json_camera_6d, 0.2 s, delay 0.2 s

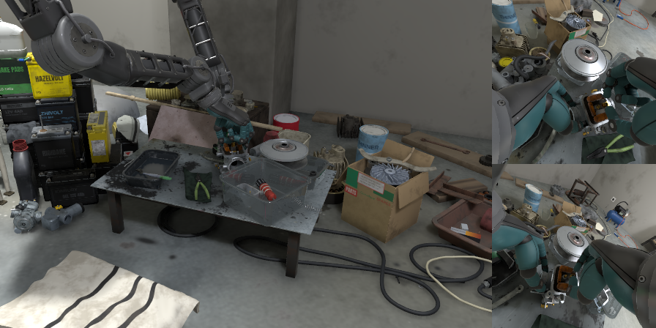R -31 -49 1261, -1 88 47, 100 5 -7, 4, tips 18 33 107, 18 61 108, 6 43 74, -10 41 66. L -42 -37 1325, -26 91 -32, -87 -37 -32, 18, tips 14 -23 124, 15 -68 125, 7 -45 63, -10 -43 56. Base. Camera 639, 2 -89 -46
{"right": {"position": [-0.031, -0.049, 1.261], "rotation": [0.080, -0.464, 0.882, 0.997, 0.049, -0.065], "gripper": 0.004, "thumb": [0.018, 0.033, 0.107], "index": [0.018, 0.061, 0.108], "middle": [0.006, 0.043, 0.074], "ring": [-0.010, 0.041, 0.066]}, "left": {"position": [-0.042, -0.037, 1.325], "rotation": [0.408, -0.197, -0.891, -0.874, -0.367, -0.319], "gripper": 0.018, "thumb": [0.014, -0.023, 0.124], "index": [0.015, -0.068, 0.125], "middle": [0.007, -0.045, 0.063], "ring": [-0.010, -0.043, 0.056]}, "base": [0.000, 0.000, 0.000]}

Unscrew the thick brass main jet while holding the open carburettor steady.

{"right": {"position": [-0.033, -0.049, 1.261], "rotation": [0.325, -0.430, 0.843, 0.946, 0.158, -0.284], "gripper": 0.004, "thumb": [0.018, 0.033, 0.107], "index": [0.017, 0.061, 0.108], "middle": [0.006, 0.044, 0.074], "ring": [-0.010, 0.041, 0.066]}, "left": {"position": [-0.041, -0.037, 1.324], "rotation": [0.408, -0.198, -0.891, -0.874, -0.366, -0.319], "gripper": 0.003, "thumb": [0.016, -0.033, 0.122], "index": [0.016, -0.060, 0.123], "middle": [0.007, -0.045, 0.063], "ring": [-0.010, -0.043, 0.056]}, "base": [0.000, 0.000, 0.000]}
